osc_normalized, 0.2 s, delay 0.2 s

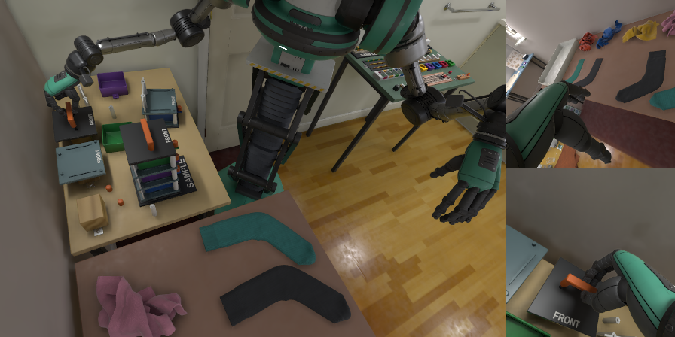R 369 -616 922, 5 -2 -100, 67 -74 5, 10, tips 15 33 124, 24 57 126, 6 58 125, -11 43 55, -22 42 50. L 381 431 1167, 0 0 -100, -100 0 0, 96, tips 15 12 123, 21 -106 124, 4 -106 126, -13 -107 122, -28 -104 102. Base. Camera 825 50 1599, -60 -5 -80, -32 93 18

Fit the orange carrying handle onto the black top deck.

[0.000, -0.001, -0.006, -0.006, 0.003, -0.007, 1.00, 0.000, 0.000, 0.000, 0.000, 0.000, 0.000, 0.000, 0.000, 0.000, 0.000, 0.000, 0.000, 0.000, 0.000, 0.000, 0.000, 0.000, 0.000, 0.000, 0.000, 0.000, -1.00, 0.000, 0.000, 0.000, 0.000, 0.000, 0.000, 0.000, 0.000, 0.000, 0.000, 0.000, 0.000, 0.000, 0.000, 0.000, 0.000, 0.000, 0.000]
